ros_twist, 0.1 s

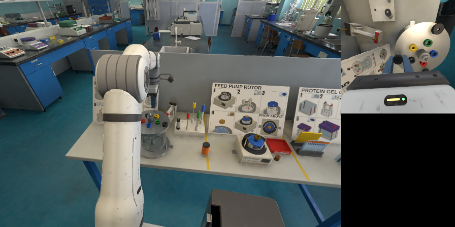R 139 -588 1006, 1 0 -100, -12 99 0, 25. Base. Head -80 37. Camera -62 64 1458, 14 -78 -60, -98 -17 0

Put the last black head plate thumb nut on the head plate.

twist: {linear: {x: 0.004, y: 0.001, z: -0.047}, angular: {x: 0.00, y: 0.00, z: 0.00}}
gripper: {position: 0.014}
cmd_vel: {linear: {x: 0.000, y: 0.000}, angular: {z: 0.00}}
head: {pan: 0.00, tilt: 0.00}
